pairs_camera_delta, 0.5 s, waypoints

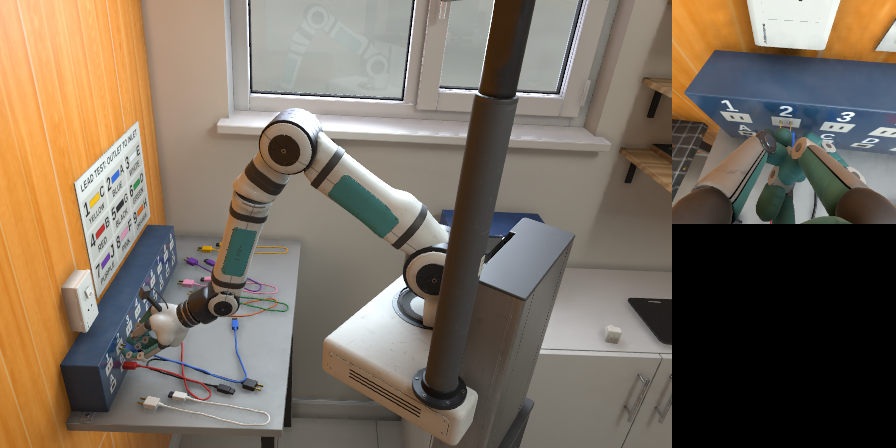R -468 272 1212, -88 45 15, 31 31 90, 26, tips 0 24 109, -22 9 81, 19 22 143, 5 -8 127, -17 -8 145. Base. Camera 944, 5 -88 -48

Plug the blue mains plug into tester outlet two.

position x=+7 y=+0 z=+1 rotation rx=+0.0 ry=+1.3 rz=-2.5 grip=+3 thumb thumb_x=+0 thumb_y=+4 thumb_z=-8 index index_x=+3 index_y=-2 index_z=+13 middle middle_x=-4 middle_y=-2 middle_z=+1 ring ring_x=+4 ring_y=-3 ring_z=-5 little little_x=+0 little_y=+0 little_z=+0 | base forward=+0 left=+0 turn_left=+0.0
